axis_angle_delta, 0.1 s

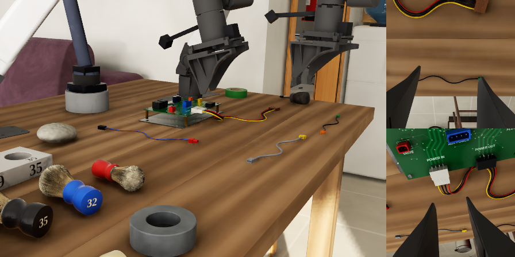R 277 102 79, 26 9 -96, -20 98 3, 40. L 398 294 110, -2 -1 -100, 2 100 -1, 75. Camera 858 -631 239, -62 74 -26, 76 65 3

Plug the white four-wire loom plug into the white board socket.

right position: 0.6 0.4 2.0; rotation: 0.57 0.26 0.78 0.6
left position: 0.0 0.0 0.0
